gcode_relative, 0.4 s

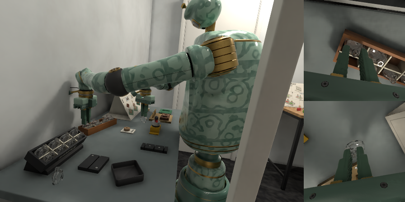R 366 -161 50, -1 0 -100, 92 -40 -1, 10. L 595 87 55, 0 0 -100, -10 -99 0, 19. Base. Camera 158 784 343, 17 -96 -21, -98 -19 8

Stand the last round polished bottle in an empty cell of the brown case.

T1 G91 G1 X8.1 Y5.5 Z47.4 A0.1 B0.0 C-2.5 S0.0
T2 G91 G1 X-3.1 Y9.4 Z38.9
